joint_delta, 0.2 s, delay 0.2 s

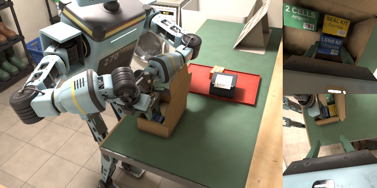R joints 107 62 -71 107 112 -90 -57, 451 -262 1036, -10 41 -91, 97 22 0, 65. L joints 100 -3 -98 99 62 -92 116, 385 -86 852, 24 6 -97, 22 -98 -1, 69. Torso joints 434. Base. Camera 942 -813 1662, -53 61 -59, 78 63 -5

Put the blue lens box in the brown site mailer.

L499501498502496502502515 B500500500
